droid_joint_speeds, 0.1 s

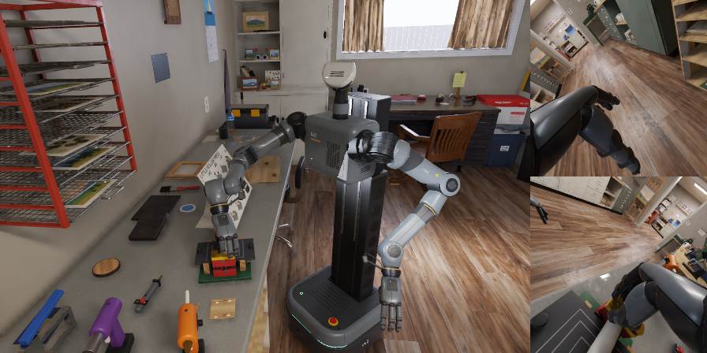R joints 62 25 -54 77 76 -62 -20, 631 65 866, -1 0 -100, 29 96 0, 22, tips 17 25 124, 25 61 125, 6 65 125, -13 41 66. L joints -52 37 -9 116 -21 -43 84, 241 435 634, 0 -1 -100, -71 -70 1, 96, tips 17 13 122, 29 -106 123, 6 -107 125, -18 -107 121. Torso joints 604. Base. Camera 1057 925 1568, -51 -76 -41, -82 57 -4

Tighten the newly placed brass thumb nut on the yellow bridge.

[-0.21, 0.10, -0.19, 0.51, -1.23, 0.12, 1.99, 0.93, 0.009, 0.096, -0.025, -0.007, -0.021, -0.016, 0.000, -0.053, -0.014, 0.000, 0.000, -0.015, 0.01, 0.00, 0.00, 0.00, 0.00, -0.01, 0.00, 0.00, 0.000, 0.000, 0.000, 0.000, 0.000, 0.000, 0.000, 0.000, 0.000, 0.000, 0.000, 0.000, 0.000, 0.000, 0.000, 0.00]
